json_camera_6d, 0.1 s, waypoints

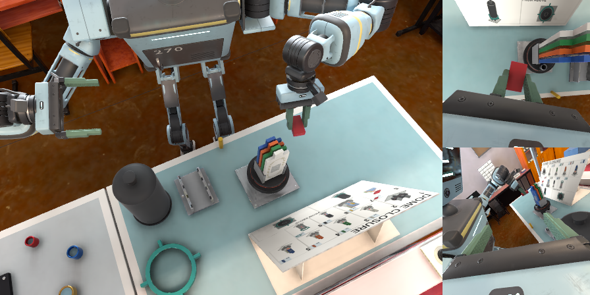R -300 -96 747, 97 -7 25, 11 98 -17, 110. L 211 -67 877, 10 73 68, -99 17 -3, 31. Base. Camera 951, -5 -46 -88
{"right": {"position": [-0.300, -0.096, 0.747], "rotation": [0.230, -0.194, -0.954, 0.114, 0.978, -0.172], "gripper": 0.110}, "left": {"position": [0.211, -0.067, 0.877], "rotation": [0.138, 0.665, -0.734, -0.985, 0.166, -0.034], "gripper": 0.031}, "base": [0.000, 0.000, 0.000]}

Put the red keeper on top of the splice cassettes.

{"right": {"position": [-0.300, -0.096, 0.747], "rotation": [0.229, -0.195, -0.954, 0.114, 0.978, -0.172], "gripper": 0.110}, "left": {"position": [0.189, -0.068, 0.833], "rotation": [0.145, 0.663, -0.735, -0.984, 0.173, -0.038], "gripper": 0.000}, "base": [0.000, 0.000, 0.000]}
